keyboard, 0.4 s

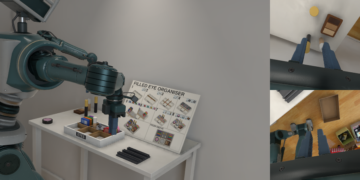R -60 445 1153, 0 100 0, 52 0 -86, 13. L -247 458 1841, 0 100 0, -89 0 47, 35. Base. Camera 604, 2 23 97, 100 -7 0

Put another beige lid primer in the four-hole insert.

L> a12 f32 w50 q4
